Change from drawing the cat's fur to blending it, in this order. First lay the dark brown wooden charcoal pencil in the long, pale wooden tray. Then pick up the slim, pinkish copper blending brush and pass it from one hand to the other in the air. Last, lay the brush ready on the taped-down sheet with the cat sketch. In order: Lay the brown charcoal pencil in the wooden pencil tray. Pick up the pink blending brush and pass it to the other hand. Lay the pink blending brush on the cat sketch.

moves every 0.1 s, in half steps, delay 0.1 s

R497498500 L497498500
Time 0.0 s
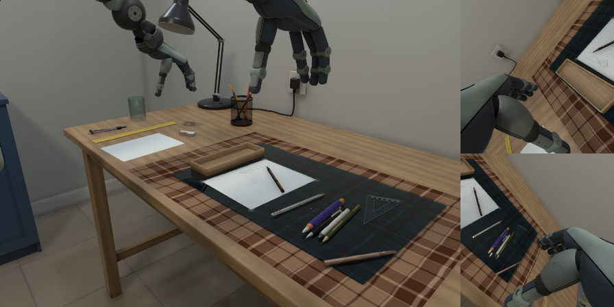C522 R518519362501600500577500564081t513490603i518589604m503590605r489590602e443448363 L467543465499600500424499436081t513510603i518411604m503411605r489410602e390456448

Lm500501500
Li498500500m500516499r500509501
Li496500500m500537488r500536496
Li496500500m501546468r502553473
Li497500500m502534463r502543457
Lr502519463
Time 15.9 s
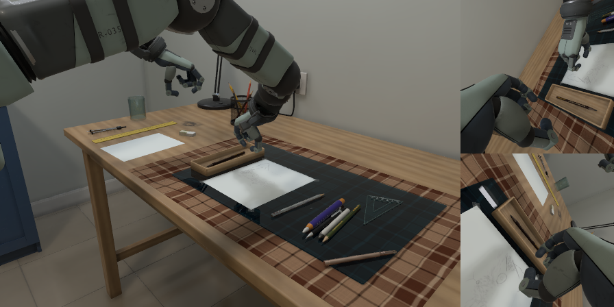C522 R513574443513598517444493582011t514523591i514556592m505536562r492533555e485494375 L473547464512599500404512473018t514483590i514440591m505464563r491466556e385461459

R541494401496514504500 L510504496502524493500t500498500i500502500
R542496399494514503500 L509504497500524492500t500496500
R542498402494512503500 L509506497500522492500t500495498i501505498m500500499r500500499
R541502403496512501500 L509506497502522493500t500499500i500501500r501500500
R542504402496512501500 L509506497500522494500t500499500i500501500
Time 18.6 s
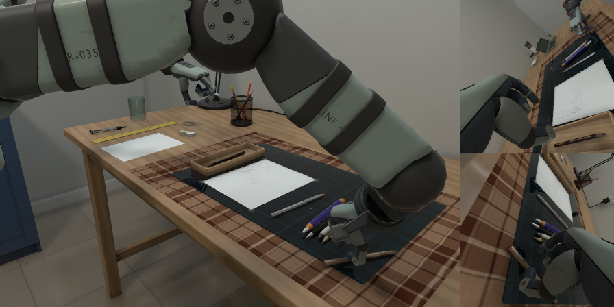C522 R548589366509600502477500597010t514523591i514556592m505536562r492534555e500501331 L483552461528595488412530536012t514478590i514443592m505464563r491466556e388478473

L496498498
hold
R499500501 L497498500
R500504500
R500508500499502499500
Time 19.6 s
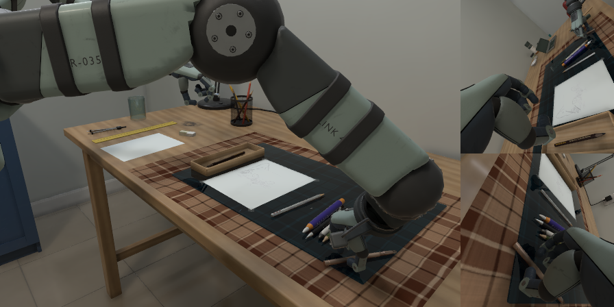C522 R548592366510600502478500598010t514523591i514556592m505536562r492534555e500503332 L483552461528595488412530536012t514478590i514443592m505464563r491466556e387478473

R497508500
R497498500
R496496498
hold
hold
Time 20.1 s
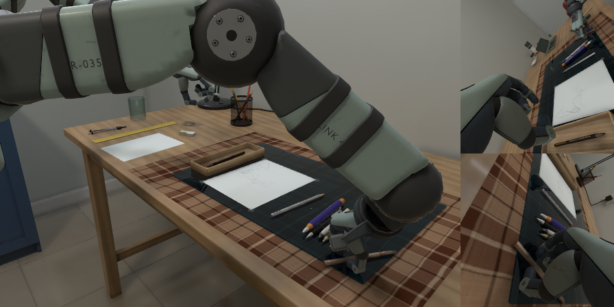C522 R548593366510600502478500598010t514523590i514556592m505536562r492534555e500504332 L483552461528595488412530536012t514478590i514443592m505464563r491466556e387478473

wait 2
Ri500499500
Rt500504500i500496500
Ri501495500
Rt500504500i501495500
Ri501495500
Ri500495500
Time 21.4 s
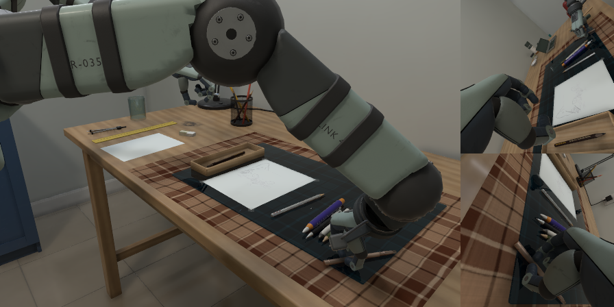C522 R548593366510600502478500598000t514529591i516546592m506536562r492534555e500504332 L483552461528595488412530536012t514478590i514443592m505464563r491466556e387478473

R497500500m500500497
Rt501504498i501496498r500500497
Rm500500497
R496500498t500504499m500500497r500500498
Rr500500498
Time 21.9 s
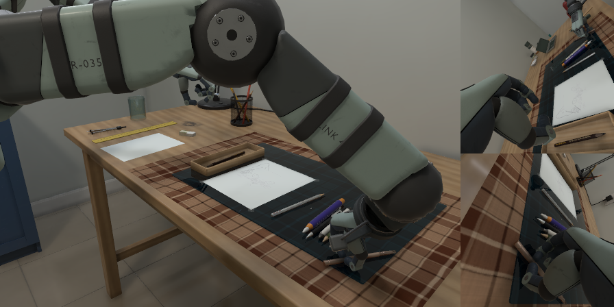C522 R548593366510600502478500598000t515530590i516545591m506536559r492534552e500504332 L483552461528595488412530536012t514478590i514443592m505464563r491466556e387478473

Rm500500497r500500498
R497500500
Ri500496498m500500498r500501498
hold
Rm500501499
hold
Rm500501499r500501499
R497498500
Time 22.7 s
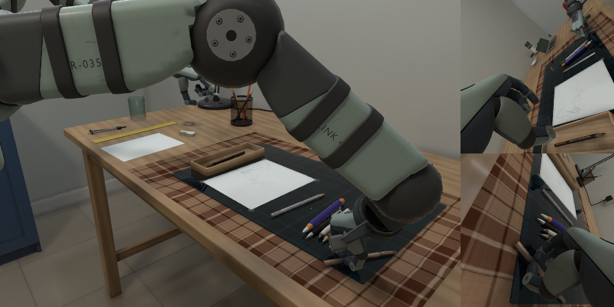C522 R548593366510600502478500598000t515530590i516545591m506537554r492535548e500504332 L483552461528595488412530536012t514478590i514443592m505464563r491466556e387478473

R497492500 L500500497500502500500
R496482501 L504502493500506500500
R491466505503498503500 L507504487500510500500
R487452512506494503500 L509506486500512500500
R474446525510490505500 L512506483500512500500
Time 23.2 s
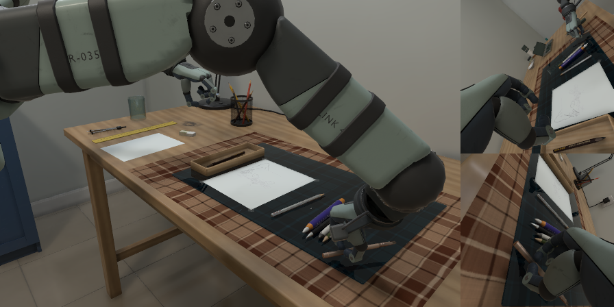C522 R547588367508600503477499597000t515530590i516545591m506538554r492536548e500501331 L485553460527595487414530541012t514478590i514443592m505464563r491466556e389479473

R459442541511488506500 L513506482500514500500
R448448555514488506500 L513508482499514499500
R439456566515486507500 L513508482500514497500
R433466569515486507500 L513508482501514499500
R432472570517486509500 L513510482500514500500
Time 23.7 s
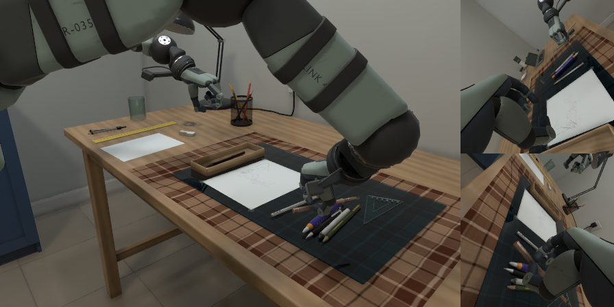C522 R535575381502599516466485593000t515530590i516545591m506538554r492536548e497491334 L489555454526595483420531552012t514478590i514443592m505464563r491466556e395483472

R432480573517486509500 L513510482500514500500
R432484573515486507500 L513510482500514500500
R432488573515486507500 L513510482500514500500
R430492574517486509500 L513510482500514500500
R432496573517486509500 L513510482500516500500
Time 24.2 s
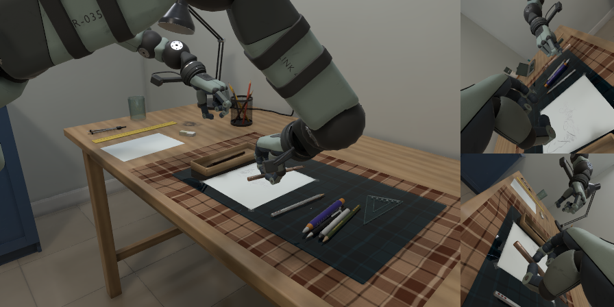C522 R516571402491595530456469584000t515530590i516545591m506538554r492536548e496487342 L493558449523595480428530562012t514478590i514443592m505464563r491466556e402488470

R432498573515486507500 L513512485499516499500
R432498573515486507500 L513514485499514499500
R430500574515486507500 L512514483501514499500
R434502568515488507500 L509516483501510499500
R445504558513490507500 L507516485500506500500
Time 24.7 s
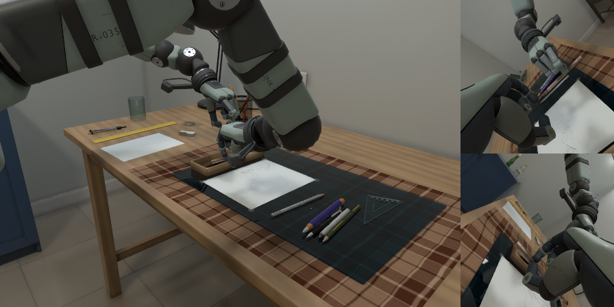C522 R497570423479588542448454572000t515530590i516545591m506538554r492536548e495492353 L498562445520595477438531572012t514478590i514443592m505464563r491466556e409496467

R456502544510492505500 L506516489
R468502530507494502500 L504512493
R483500517504496502500 L500506494
hold
hold
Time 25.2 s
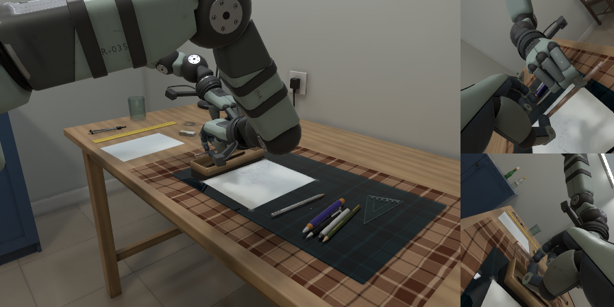C522 R489571433473585546445447565000t515530590i516545591m506538554r492536548e495498359 L499566443520595476439531573012t514478590i514443592m505464563r491466556e412500465

hold
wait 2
R499500499
hold
hold
L499508493500502500500
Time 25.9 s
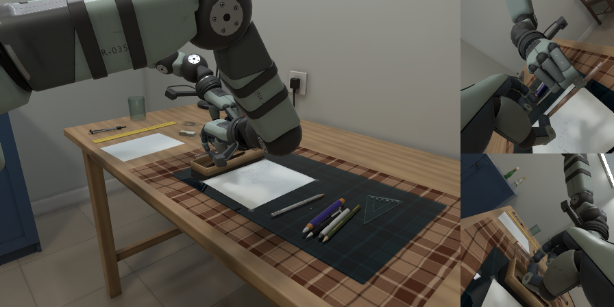C522 R489572433473585546446447565000t515530590i516545591m506538554r492536548e495498359 L499566443520595476439531573012t514478590i514443592m505464563r491466556e412500465

L499518487
L500524486501504499500
L502528484
L502524487501504499500
L499516493
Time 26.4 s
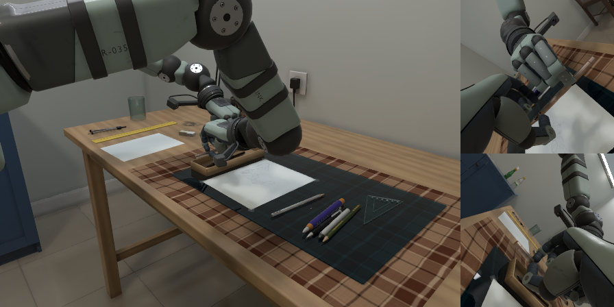C522 R489572433473585546446447565000t515530590i516545591m506538554r492536548e495498359 L500572439519595477441530575012t514478590i514443592m505464563r491466556e414503464

L497508497
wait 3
Lt501497500i501503500
Lt501495500i501505500
hold
Li500505500
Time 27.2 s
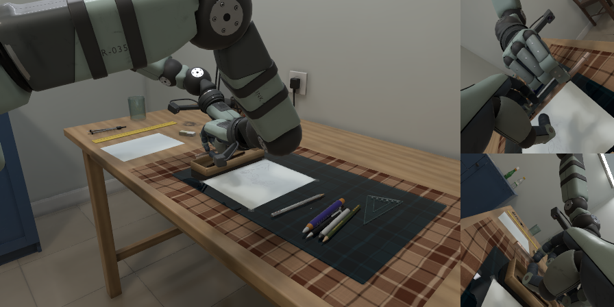C522 R489571433473585546446447565000t515530590i516545591m506538554r492536548e495498359 L500574439519595477442530575009t514476590i515445592m505464563r491466556e415505463

Li500505500
Lt500499500i501505500
Lt500498500i501505500
Lt500498500i501505500
Lt500497500i500505500
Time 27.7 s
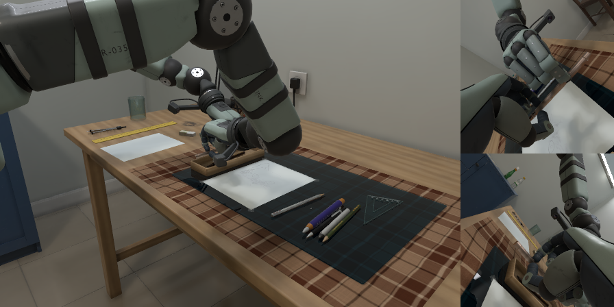C522 R489572433473585546446447565000t515530590i516545591m506538554r492536548e495498359 L500574439519595477442530575002t515472590i516452592m505464563r491466556e415505463

Lt500500499i500501499
Lt500498498i500502497m500500498r500500499
Lt500496498i501504497m500500497r500500497
hold
Lt500496499m500500497r500500498
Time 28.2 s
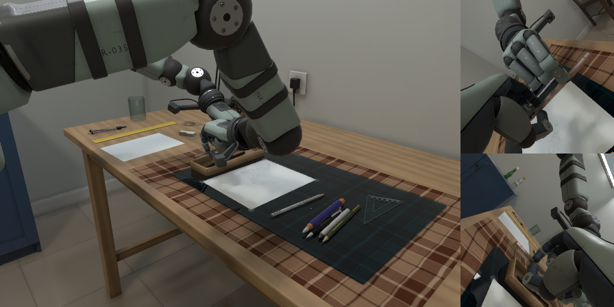C522 R489572433473585546446447565000t515530590i516545591m506538554r492536548e495498359 L500574439519595477442530575000t515471590i516455591m505464561r491466554e415505463

Lt500496499m500500497r500500498
Ri501495497 Li500504498r500500498
Lm500500497r500500498
Rt500502500i500497499 Lt501496498i501505498r500500498
Rt500501500i500501500
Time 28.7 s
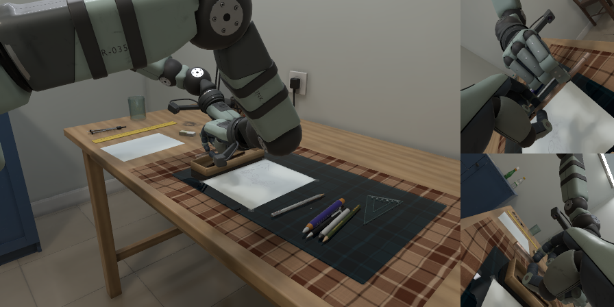C522 R489572433473585546446447565000t515530590i516545591m506538554r492536548e495498359 L500574439519595477442530575000t515471590i516455591m505464556r491466551e415505463

Rt500499500 Lm500500498r500499498
hold
Rt500498500i500501500
Rt500495500i499506500m500499504r500499503 Lm500499499r500499498
Rt500494500i499508500m500500505r500499504
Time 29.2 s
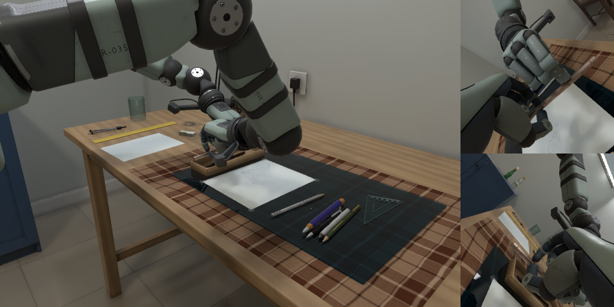C522 R489572433473585546446447565002t514528590i516547591m506538554r492536548e495498359 L500574439519595477442530575000t515471590i516456592m505463554r491465548e415505463

Rt500496500i499507500m500500505r500499505
Rt500499500m500500505r500499505
hold
R497496497
R500490494
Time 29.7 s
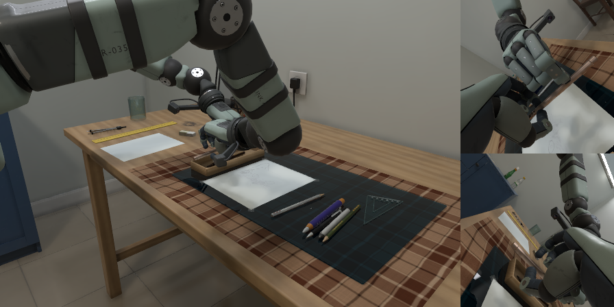C522 R489571433473585546446447565009t514524590i515555592m506537561r492534555e495498359 L500574439519595477442530575000t515471590i516456592m505463553r491464547e415505463

R503480489
R506474480
R511470473 L501500501500498500500
R514468468 L507502504503492503500
R512468464 L515508507504484507500
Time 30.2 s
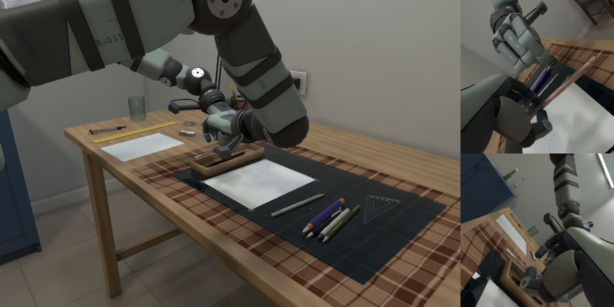C522 R492565428474585546446447565009t514524590i514555592m506537562r492534555e495494356 L501574439519595477440530574000t515471590i516456592m505463553r491464547e415506463

R514470462 L521512510505480509500
R515472461 L524518513507476513500
R514474459 L525520515507474513500
R514476459 L528522515508472512500
R514478459 L525524515510472513500
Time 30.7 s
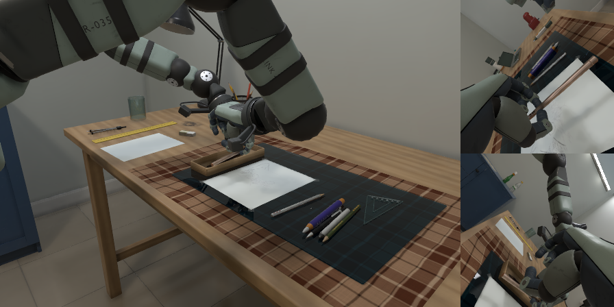C522 R496558417473584546446447565009t514524590i514555592m506537562r492534555e495487347 L508579443513598486423519561000t515471590i516456592m505463553r491464547e419507458

R512478458 L524526513510472513500
R512480458e504496460 L519530512508474512500
R512482461e504500452 L517530509508474512500
R511484465e504502458 L514528506508476512500
R508486471 L507526504505482509500
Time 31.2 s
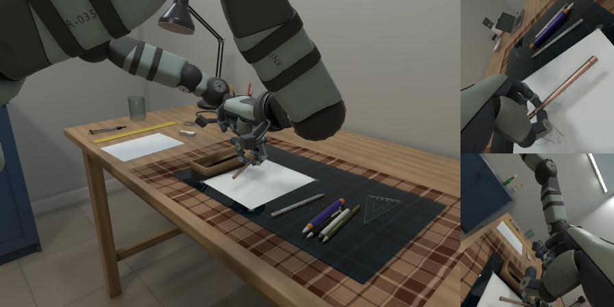C522 R501553405473584546446447565009t514524590i514555592m506537562r492534555e495484336 L514587447503600497409504540000t515471590i516456592m505463553r491464547e425512450

R505490479 L501526504
R502494490 L497518503501496501500
R499498496 L497506500
hold
hold
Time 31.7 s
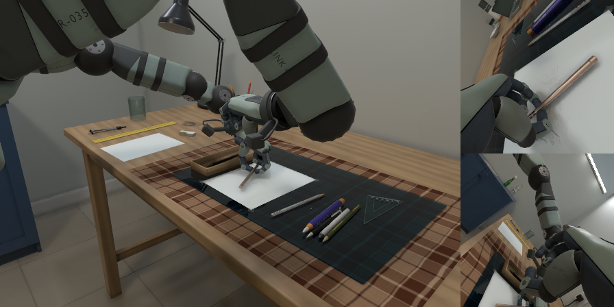C522 R502551401473585546446447565009t514524590i514555592m506537562r492534555e495484332 L516593448499600499406500534000t515471590i516456592m505463553r491464547e427519445

hold
hold
hold
R496498501 L493496498
hold
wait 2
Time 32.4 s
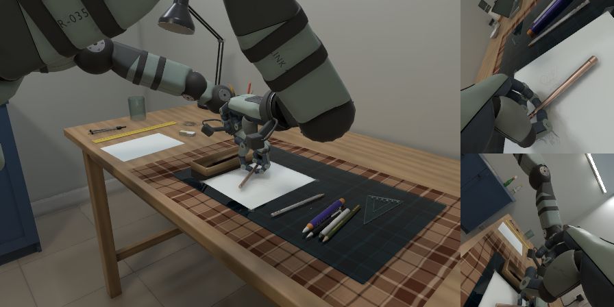C522 R502551401473585546446447565009t514524590i514555592m506537562r492534555e495484332 L515592447499600499406500534000t515471590i516456592m505463553r491464547e427518445

L494500500
L494504500
L493508501
L494508500
L496508501
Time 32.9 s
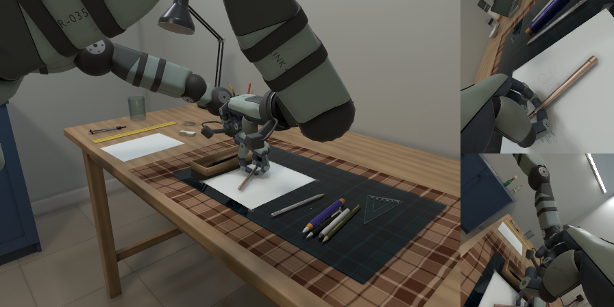C522 R502551401473585546446447565009t514524590i514555592m506537562r492534555e495484332 L515594448499600499406500534000t515471590i516456592m505463553r491464547e427519445

L496508498
L494496500
hold
hold
hold
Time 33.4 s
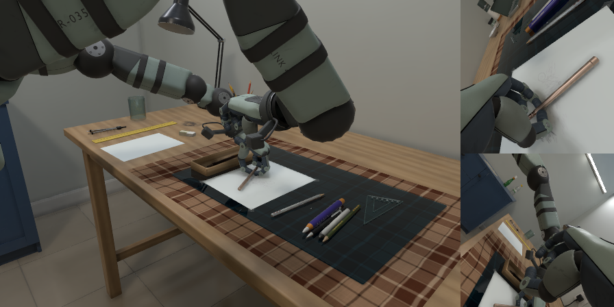C522 R502552401473585546446447565009t514524590i514555592m506537562r492534555e495484332 L515594448499600499406500534000t515471590i516456591m505463553r491464547e427520445

hold
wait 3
Lt500499500i500499499m500500503r500500503
Lt500503501i499492500m500501506r500501507
Lt500505501i499490500m500501507
Li499491500m500500506r500500505
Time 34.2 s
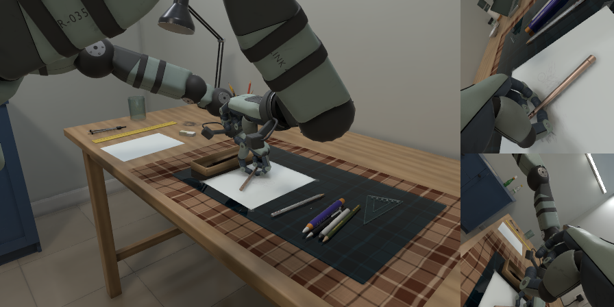C522 R502551401473585546446447565009t514524590i514555592m506537562r492534555e495484332 L515594448499600499406500534002t515472590i516451591m505463558r491465551e427520445

Li499496500r500501503
hold
hold
L496494498
L493486498
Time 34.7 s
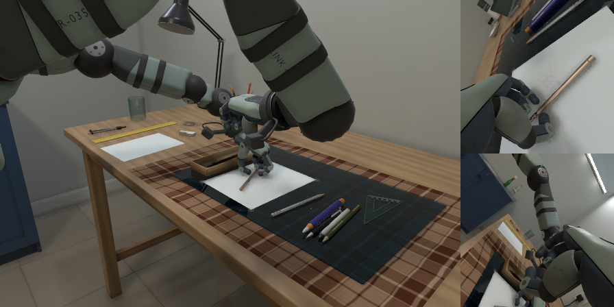C522 R502551401473585546446447565009t514524590i514555592m506537562r492534555e495484332 L515594448499600499406500534009t515476591i515445591m505463562r491466556e427520445

L490472498
L487454501
L482440501
L470428503
L457424504
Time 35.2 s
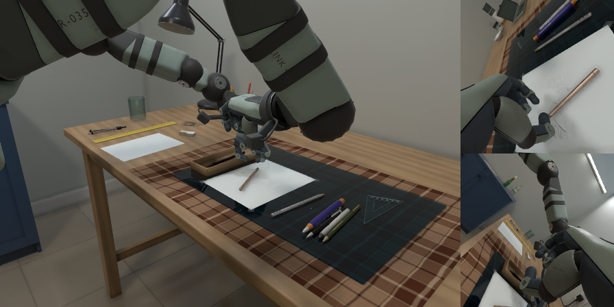C522 R502551401473585546446447565009t514524590i514555592m506537562r492534555e495484332 L512583448499600499406500534009t515476591i515445591m505463562r491466556e425509448

L446428507
L443436507
L445448506500502500500
L450460506
L462472506
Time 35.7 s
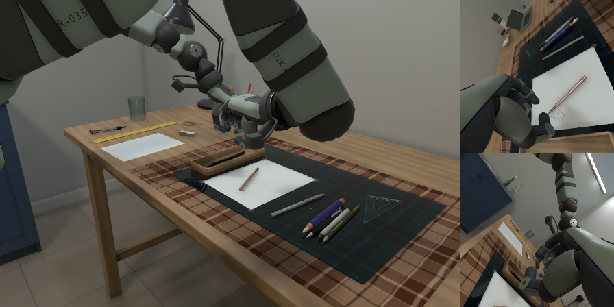C522 R502551401473585546446447565009t514524590i514555592m506537562r492534555e495484332 L499566450500600499406500535009t515476591i515445591m505463562r491466556e414485456

L473482504
hold
hold
hold
hold
hold
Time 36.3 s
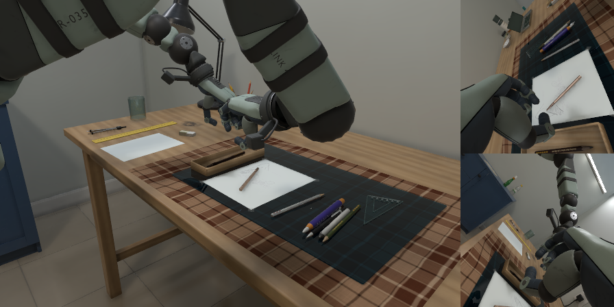C522 R502551401473585546446447565009t514524590i514555592m506537562r492534555e495484332 L495563451500600499406500535009t515476591i515445591m505463562r491466556e409480457

hold
L499500501
hold
hold
hold
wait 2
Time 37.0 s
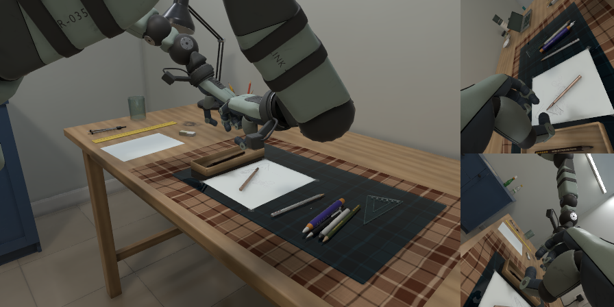C522 R502551401473585546446447565009t514524590i514555592m506537562r492534555e495484332 L495563451500600499406500535009t515476591i515445591m505463562r491466556e410480457

hold
hold
hold
hold
hold
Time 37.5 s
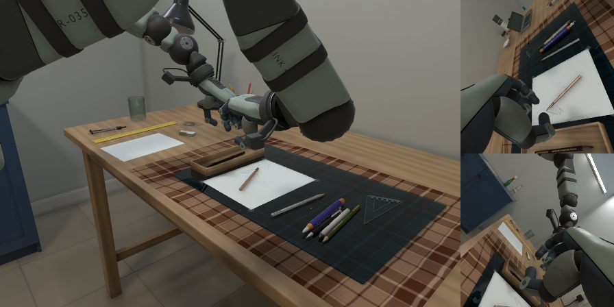C522 R502551401473585546446447565009t514524590i514555592m506537562r492534555e495484332 L495563451500600499406500535009t515476591i515445591m505463562r491466556e410480457

done
